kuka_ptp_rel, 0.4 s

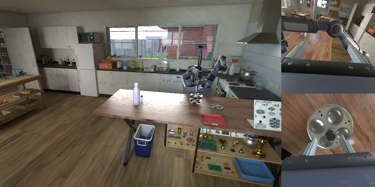R joints -17 59 -11 38 -11 88 144, 644 -116 211, 0 0 -100, 74 -67 0, 60. L joints -3 3 -1 107 68 81 78, 372 52 459, 0 -100 -7, -99 -1 11, 110. Torso joints 593. Base. Camera 2769 -566 894, -93 -15 -34, -16 99 0

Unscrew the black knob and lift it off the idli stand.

R: PTP_REL {A1 0.74, A2 0.72, A3 -0.06, A4 0.57, A5 0.12, A6 -1.42, A7 -0.30}
R: GRIP(46.3)
